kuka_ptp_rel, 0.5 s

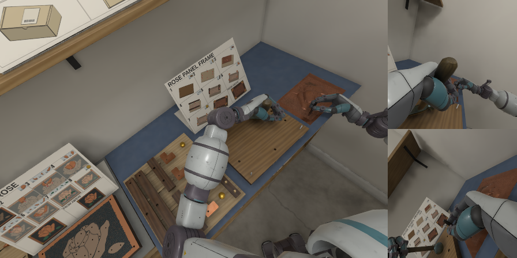R joints 6 32 -2 110 115 -26 6, 585 -202 883, 26 97 0, 96 -26 -4, 4, tips 22 46 153, 30 70 155, 6 70 155. L joints 39 38 -27 114 96 -57 5, 542 16 968, -42 -72 -56, -77 61 -21, 0, tips 20 -52 151, 31 -62 154, 6 -60 153. Torso joints 491. Base. Camera 186 352 1607, 54 1 -84, -24 -96 -16

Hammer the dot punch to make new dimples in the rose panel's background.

R: GRIP(0.0)
L: PTP_REL {A1 1.46, A2 1.70, A3 -1.23, A4 -0.29, A5 2.74, A6 -8.13, A7 -16.64}
L: SET_thumb({thumb_x -4.5, thumb_y 30.3, thumb_z 13.0})
L: SET_index({index_x 2.7, index_y -20.5, index_z 10.1})
L: SET_middle({middle_x -1.4, middle_y -10.1, middle_z 5.7})
